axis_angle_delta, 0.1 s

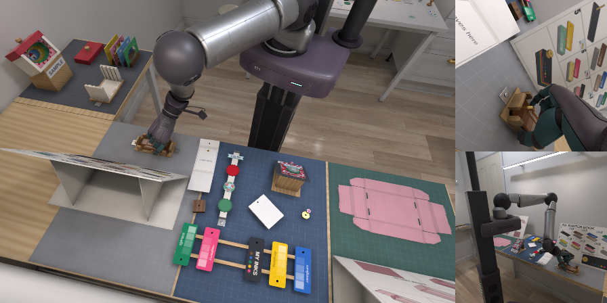R 368 -292 879, 17 -43 -89, 94 33 2, 34, tips 16 12 124, 15 80 125, 6 44 66, -10 42 59, -22 41 52. Base. Camera 712 165 1644, -50 -24 -83, -49 87 4

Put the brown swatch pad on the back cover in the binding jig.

position: 0.0 0.1 0.6; gripper: 3.4; thumb: 0.0 0.0 0.0; index: 0.1 0.0 0.0; middle: 0.0 0.0 0.0; ring: 0.0 0.0 -0.1; little: 0.0 0.0 0.0
base: 0.0 0.0 0.0
